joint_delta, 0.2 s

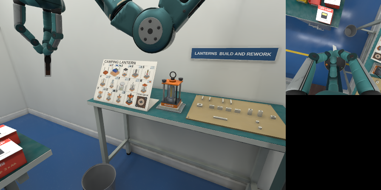R joints -9 34 107 38 -103 134, 558 149 359, 23 7 -97, -29 -95 -14, 0, tips 0 -6 151, 7 4 152, -7 4 152. Torso joints 824. Base. Camera 159 376 370, 43 -83 -35, -89 -45 -2

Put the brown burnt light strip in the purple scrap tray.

R503503488502505495500t500505498i490497495m511495493 B518500475
